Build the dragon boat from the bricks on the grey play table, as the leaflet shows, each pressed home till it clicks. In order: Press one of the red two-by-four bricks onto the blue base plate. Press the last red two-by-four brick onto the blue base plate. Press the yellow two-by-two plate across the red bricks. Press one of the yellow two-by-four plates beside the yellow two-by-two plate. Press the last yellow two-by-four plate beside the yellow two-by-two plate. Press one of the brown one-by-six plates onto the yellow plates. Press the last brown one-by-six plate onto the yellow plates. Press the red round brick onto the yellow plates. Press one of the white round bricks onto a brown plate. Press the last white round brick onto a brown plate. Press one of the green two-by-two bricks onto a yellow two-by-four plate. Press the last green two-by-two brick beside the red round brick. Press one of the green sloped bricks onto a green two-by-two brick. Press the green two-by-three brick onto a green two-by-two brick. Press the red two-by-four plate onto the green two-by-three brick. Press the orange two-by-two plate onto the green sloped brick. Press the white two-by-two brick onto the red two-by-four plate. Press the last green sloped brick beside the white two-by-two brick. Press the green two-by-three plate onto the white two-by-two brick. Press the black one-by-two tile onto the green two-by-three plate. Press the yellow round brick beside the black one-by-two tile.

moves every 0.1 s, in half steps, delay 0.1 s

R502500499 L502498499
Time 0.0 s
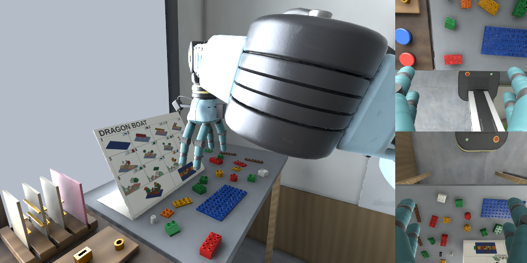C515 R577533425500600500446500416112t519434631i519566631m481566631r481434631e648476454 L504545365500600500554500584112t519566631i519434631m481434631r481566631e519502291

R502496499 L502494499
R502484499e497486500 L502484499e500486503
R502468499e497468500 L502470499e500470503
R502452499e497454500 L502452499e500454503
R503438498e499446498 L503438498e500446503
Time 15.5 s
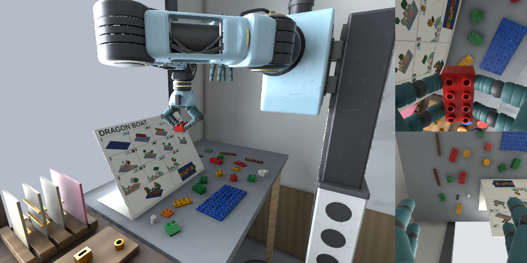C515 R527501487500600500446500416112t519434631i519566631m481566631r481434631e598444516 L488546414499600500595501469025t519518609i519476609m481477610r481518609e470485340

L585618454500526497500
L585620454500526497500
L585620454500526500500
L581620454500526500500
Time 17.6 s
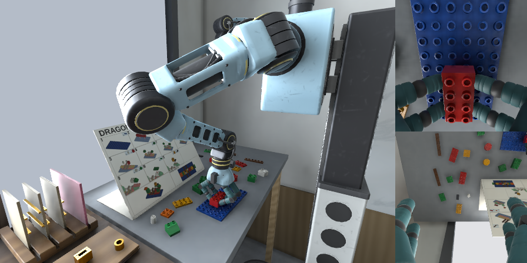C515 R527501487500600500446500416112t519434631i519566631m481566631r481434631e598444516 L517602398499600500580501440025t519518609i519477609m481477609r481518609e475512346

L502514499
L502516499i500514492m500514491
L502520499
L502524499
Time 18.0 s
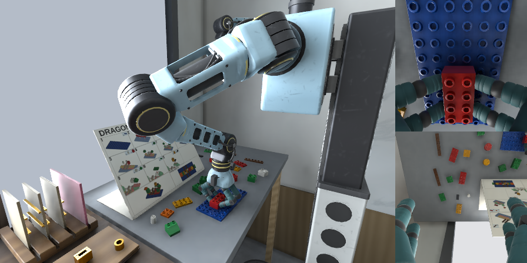C515 R527501487500600500446500416112t519434631i519566631m481566631r481434631e598444516 L517604398498600500580501440025t519518609i519477609m481477609r481518609e475513346

hold
Lt500490494i500515492r500485491
L500508500i500516491m500515491r500485490
L500498500t500490494m500516491
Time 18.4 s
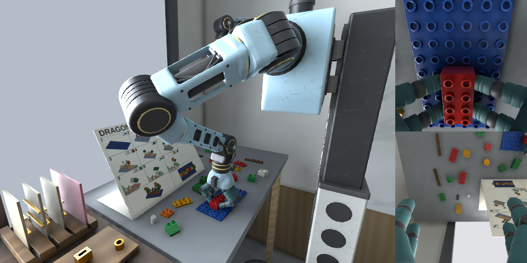C515 R527501487500600500446500416112t519434631i519566631m481566631r481434631e598444516 L517605398498600501580502440025t519517608i519476608m481476608r481518608e476513346

Lr500485490
L500498500
hold
hold
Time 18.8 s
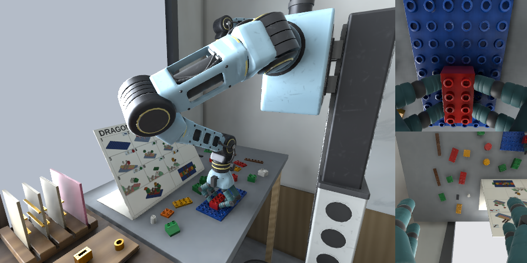C515 R527501487500600500446500416112t519434631i519566631m481566631r481434631e598444516 L517605398499600501580502440025t519517608i519476609m481476608r481518608e475513346

Rt500506500i500494500m500494500r500506500 Lt500492495i500513493m500513493r500488492
Rt500512500i500488500m500488500r500512500 Lt500497499i500505498m500504498r500496498
Rt500512500 Lt500501500i500499500m500499500r500501500
Rt500511500i500489500m500489500r500511500 Lt500503500i500498501m500498501r500503500
Rt500511500i500489500m500489500r500511500 Lt500505500i500498502m500498502r500505500
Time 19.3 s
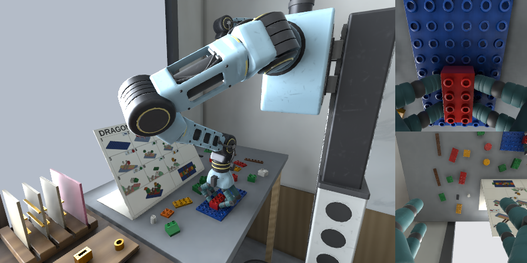C515 R527501487500600500446500416093t519446631i519555632m481555632r481445632e598444516 L517605398499600500580501440028t519519608i519475609m481475609r481519609e475513346

Rt500511495i500489498m500489498r500511498 Lt500510504i500490508m500490508r500509504
Rt500511490i500489493m500489493r500511493 Lt500510505i500488509m500488509r500509505
Rt500516483i500488487m500488487r500512487 Lt500506503i500487509m500487509r500506503
Ri500485485m500485485r500515485 L499506498t500501501i500487508m500488507r500502501
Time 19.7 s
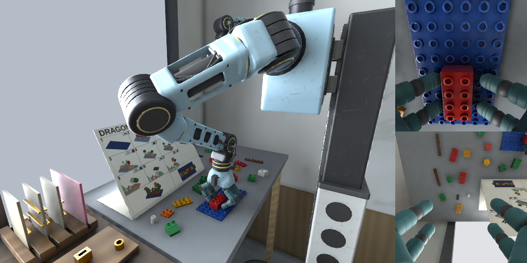C515 R527501487500600500446500416066t519460625i519542628m481542628r481458628e598444516 L518604398498600501580502440041t519528612i519471614m481471614r481528612e475513346

Rt500504500i500490498m500490498r500510498 Li500488506m500488506
Rt500501498i500497495m500497495r500503495 Li500488505
Rt500502497i500497494m500497494r500503494 Li500488505m500492503
Ri500499494m500499494r500501494 Li500487505m500504497
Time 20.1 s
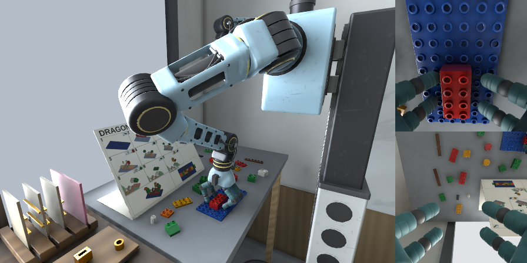C515 R527501487500600500446500416047t519469618i519532620m481532620r481468620e598444516 L518603398498600502580503440043t519528613i519469616m481463619r481528612e475513345

Ri500498496m500498496r500502496 Li500486505m500505496
Rt500507497i500491497m500491497r500509497 Li500485505m500506495
Rt500500499i500500499m500500499r500500499 Lm500506495
R500502500500498500500t500504498i500494497m500494497r500506497 Li500484505
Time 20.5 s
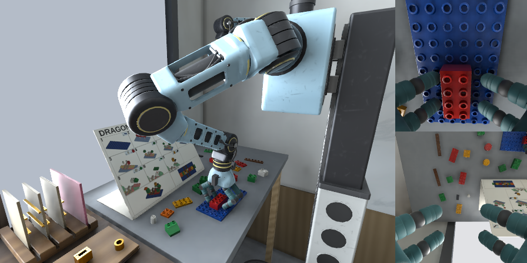C515 R527501487500600500446500416036t519474612i519527614m481527614r481473614e598444516 L518603398498600502580503440043t519528613i519469616m481468615r481528612e475513345

R497516500500484500500t500497501i500503499m500503499r500497499 L497508500i500483505
R497536500500466500500 L497504500
R496568501500440500500i500503500m500503500r500497500 L496496501i500482505
R496592501500416500500 L497484500i500497500
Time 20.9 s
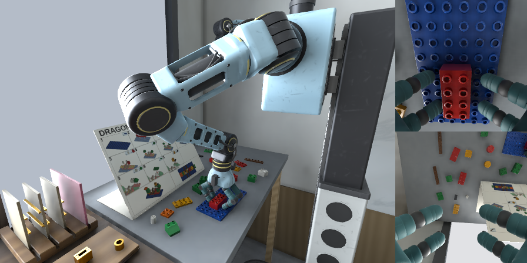C515 R527505487500600500457500410039t519472613i519528612m481528612r481472612e597445516 L517603398498600502580503440050t519528613i519462619m481471613r481528612e475513345

R496612498500398500500 L490472497i500500498
R498620497500388500500e469546522 L477466492i500505496
R498626497501384502500e465548520 L443468482i500510493
R496626498500382503500e463550517 L407476471499500498500
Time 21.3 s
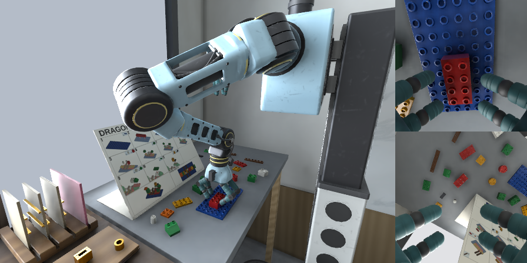C515 R525524488501600500514500401040t519472613i519528612m481528612r481472612e593452520 L515599397498600501580502440048t519528613i519464618m481472613r481528612e475510344

R494628499500380503500 L378480464i500506495
R494628499500380503500e464566518 L366480461499500498500
R494628499500382503500e462572515 L363480460
R496628498500382503500e458576510 L370482463
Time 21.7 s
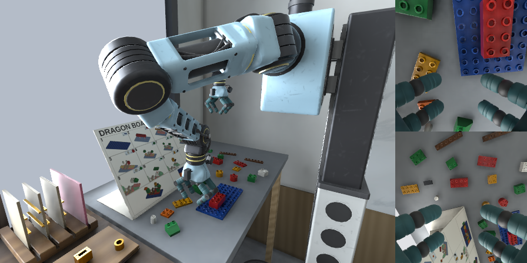C515 R524545487501600500574499433040t519472613i519528612m481528612r481472612e586461523 L495595391500600500580500440041t519528613i519472613m481472613r481528612e476500332

R497628500501382502500e461580508 L395484470
R496628501501382502500 L422488477
R496628501500382503500e466582500 L455492486
R496628501500382503500e465582496
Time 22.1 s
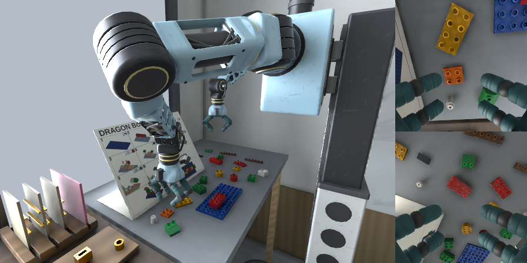C515 R523567487501600500600499495040t519472613i519528612m481528612r481472612e579474525 L477593387500600500580500440040t519528613i519472612m481472613r481528612e479494324

R496626501500384503500e469582491
R497618502501392504500e475576489
R498598501501416504500e478566486
R498576501501444504500
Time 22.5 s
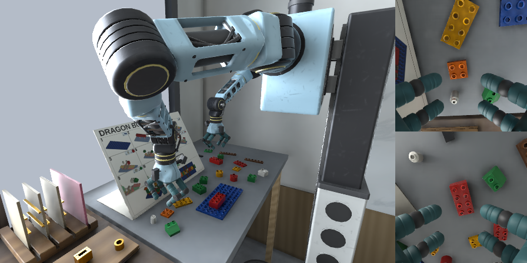C515 R522588488501600500582499558040t519472613i519528612m481528612r481472612e573487523 L476593386499600500580500440040t519528613i519472612m481472613r481528612e479493324

R500546500501470502500
R500522500501486502500
hold
R503500500
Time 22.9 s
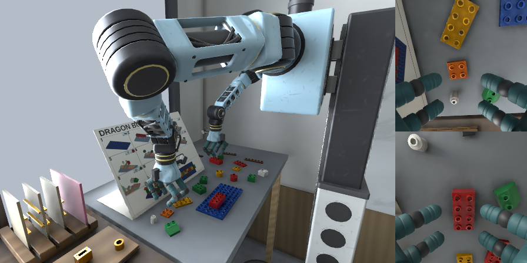C515 R521596488500600500569500572040t519472613i519528612m481528612r481472612e571494522 L476593386499600500580500440040t519528613i519472612m481472613r481528612e479493324

hold
hold
hold
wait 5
R507512500
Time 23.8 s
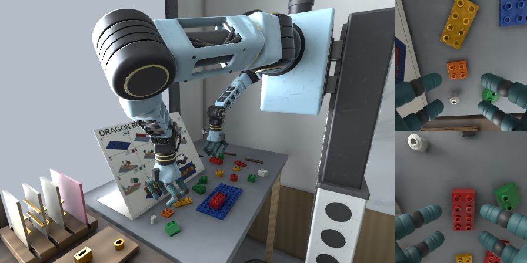C515 R521596488500600500569500572040t519472613i519528612m481528612r481472612e571494522 L476593386499600500580500440040t519528613i519472612m481472613r481528612e479493324

R510526500e503522498
R510540500e506540495
R507542503
R504538502
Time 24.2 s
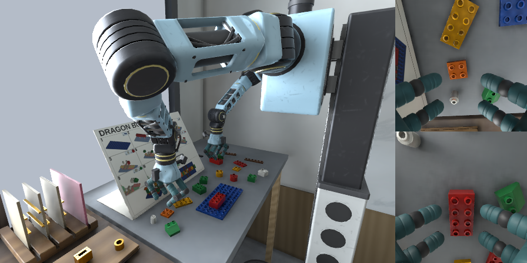C515 R522600488500600500569500572040t519472613i519528612m481528612r481472612e572496522 L476593386499600500580500440040t519528613i519472612m481472613r481528612e479493324

R503530500
hold
hold
hold
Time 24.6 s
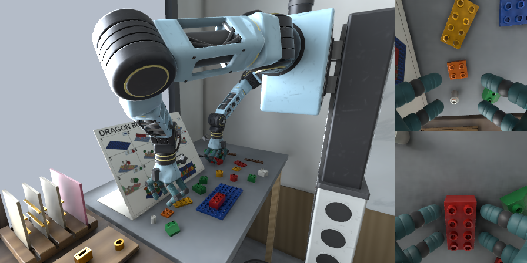C515 R523605488500600500569500572040t519472613i519528612m481528612r481472612e571501521 L476593386499600500580500440040t519528613i519472612m481472613r481528612e479493324

hold
Rt500508496i500491497m500491497r500509497
hold
Rt500508497i500491497m500491497r500509497
Rt500502499i500502500m500502500r500498500
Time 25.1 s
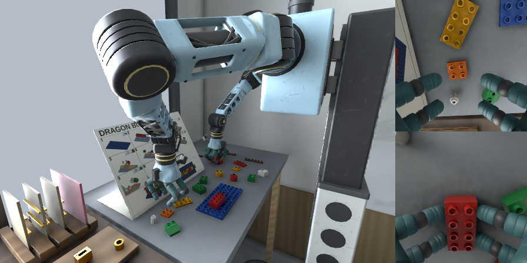C515 R523605488500600500569500572028t519478610i519522611m481522611r481478611e571501521 L476593386499600500580500440040t519528613i519472612m481472613r481528612e479493324

Rt500506496i500495497m500495497r500505497
Rt500510493i500487492m500487492r500513492
Rt500513491i500481487m500482487r500518488
Rt500511493i500482488m500483489r500515490
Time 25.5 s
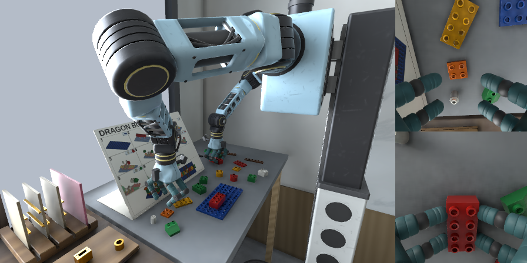C515 R523605488500600500569500572026t519480608i519522610m481522610r481479609e571501521 L476593386499600500580500440040t519528613i519472612m481472613r481528612e479493324

Rt500510494m500484489r500514491
R502494499i500483489
R502484496500502500500
R501468492500504500500r500513492
R504462468500518500500
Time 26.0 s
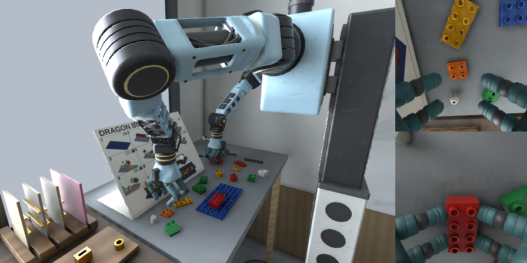C515 R523604488500600500569500572025t519481608i519522610m481521609r481480609e572500521 L476593386499600500580500440040t519528613i519472612m481472613r481528612e479493324

R504464430498538501500
R506476392500558500500
R509484368500570500500
R508490357500576500500
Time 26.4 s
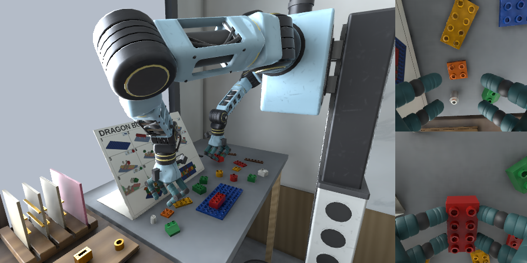C515 R523599478500600500581500558025t519481608i519522610m481521609r481480609e570500520 L476593386499600500580500440040t519528613i519472612m481472613r481528612e479493324

R510492353498578501500e441548446
R509494351498580501500
R510492350498580501500t500509495
R509492351498580501500
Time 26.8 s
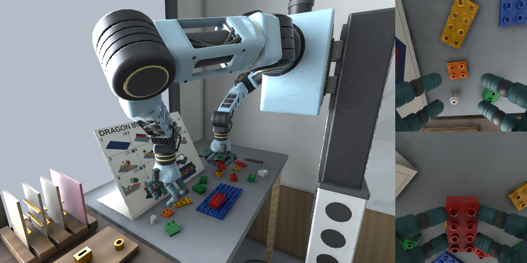C515 R524597457500600500597500523025t519481608i519522610m481521609r481480609e561508512 L476593386499600500580500440040t519528613i519472612m481472613r481528612e479494324

R510492353498580501500
R509492355498580501500
R510492360498576501500
R508498381498566501500
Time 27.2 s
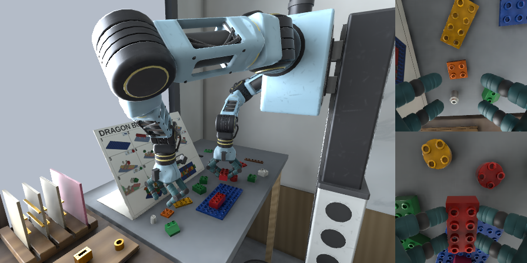C515 R525596429500600501596500471025t519481608i519522610m481521609r481480609e553519497 L476593386499600500580500440040t519528613i519472612m481472613r481528612e479494324

R507506411498548501500
R506510447498530501500
R506508474
hold
